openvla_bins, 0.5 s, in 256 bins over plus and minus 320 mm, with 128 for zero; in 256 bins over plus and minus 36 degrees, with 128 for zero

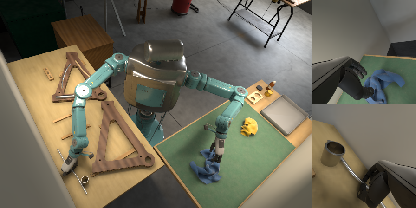R -494 390 1225, -17 59 79, -62 56 -55, 0, tips 18 35 106, 19 55 107, 7 43 65. L 334 301 1243, -17 59 79, -11 -81 58, 38, tips 16 -20 124, 21 -73 125, 4 -73 125. Base. Camera 1275, 16 -59 -79

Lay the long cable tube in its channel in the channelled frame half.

131 116 113 128 128 128 2 128 128 128 128 128 128 128 128 128 128 128 128 128 128 128 102 128 128 128 128 128 128 128 128 128 128 128 128
